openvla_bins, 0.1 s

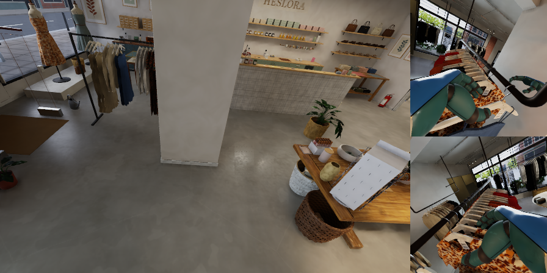R 277 959 -792, -4 89 -46, -99 -8 -8, 75, tips 15 2 124, 21 92 126, 4 92 125. L 377 1135 -1001, -5 -23 97, 99 8 7, 37, tips 15 -21 124, 21 -73 125, 4 -73 125. Base. Camera 2126, 11 -79 -61

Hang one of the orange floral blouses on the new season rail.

128 128 128 128 128 128 200 128 128 128 128 128 128 128 128 128 128 128 128 128 128 128 99 128 128 128 128 128 128 128 128 128 134 129 128
